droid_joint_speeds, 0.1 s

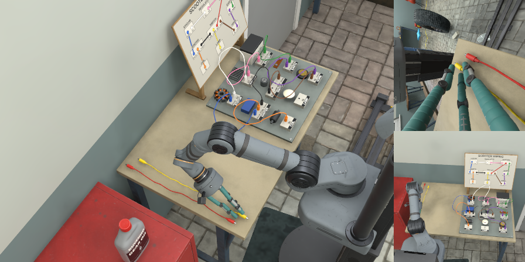R joints -38 22 63 87 -14 94 10, 357 223 11, -77 3 -64, 35 86 -38, 24. Torso joints 770. Base. Camera 2 911 1653, 34 -46 -82, -85 -52 -6

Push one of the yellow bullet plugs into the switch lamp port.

[0.01, -0.01, 0.06, -0.05, 0.00, -0.01, 0.01, 0.83, 0.000, 0.000, 0.000, 0.00]
